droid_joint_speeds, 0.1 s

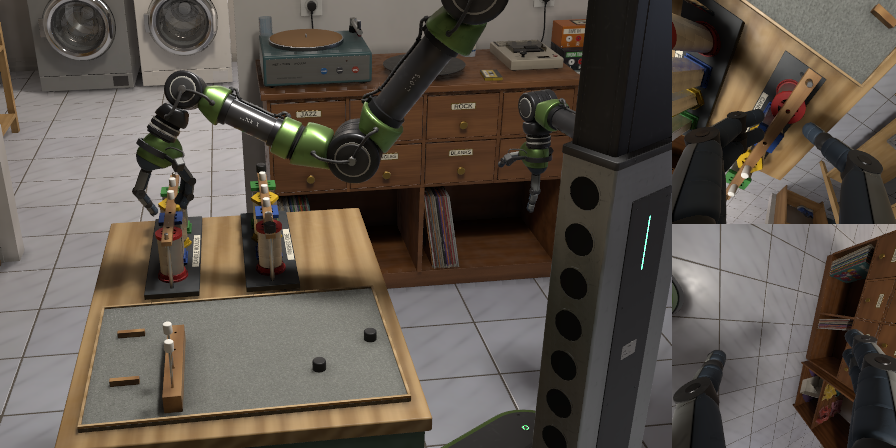R joints 15 -19 112 0 -102 0, 384 -302 820, 50 -13 -86, 83 -22 51, 126, tips 0 -75 146, 12 74 147, -12 74 147. L joints 43 28 87 -23 -85 -140, 491 642 1000, 5 -6 -100, 7 100 -5, 41, tips 0 29 146, 12 -30 147, -12 -29 146. Torso joints 694. Base. Camera -963 1337 1717, 71 -55 -44, -62 -79 -1

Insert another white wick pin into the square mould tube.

[0.00, 0.00, 0.00, 0.00, 0.00, 0.00, 0.00, 0.000, 0.000, 0.000, 0.000, 0.000, 0.000, 0.000, 0.000, 0.000, 0.46, -0.12, 0.16, -0.04, -0.03, -0.07, 0.67, 0.000, 0.000, 0.000, 0.000, 0.000, 0.000, 0.000, 0.000, 0.000, 0.000, 0.000, 0.000, 0.00]
